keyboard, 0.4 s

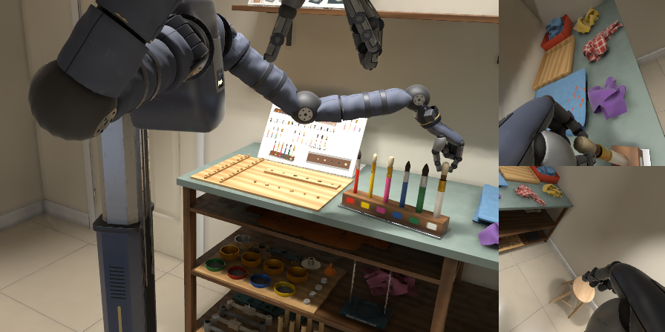R 88 62 598, 0 100 0, 100 0 -9, 96, tips 15 -12 123, 21 106 124, 4 106 125, -13 107 122, -28 104 102. L 579 438 1290, 1 100 0, -99 1 14, 6, tips 15 -32 124, 16 -61 125, 7 -44 66, -10 -41 59, -21 -41 53. Base. Camera 643, 1 33 94, 100 -3 0

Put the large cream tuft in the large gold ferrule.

L> f13 x6
